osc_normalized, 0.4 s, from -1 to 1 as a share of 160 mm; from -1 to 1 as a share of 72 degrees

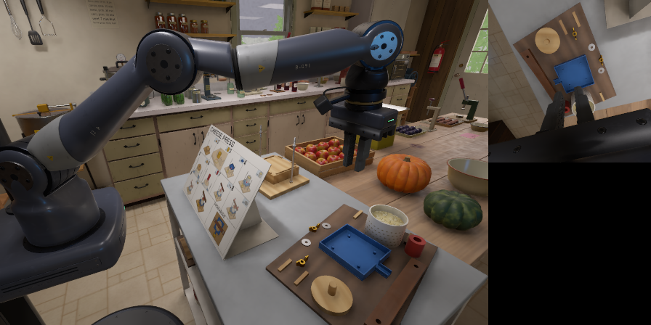R 668 -271 324, 9 1 -100, -11 99 0, 18. Base. Camera 276 -580 541, 37 82 -43, 91 -41 -1

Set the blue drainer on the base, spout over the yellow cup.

[-0.002, -0.006, 0.000, 0.000, 0.000, 0.000, 0.67, 0.116, -0.434, 0.041]
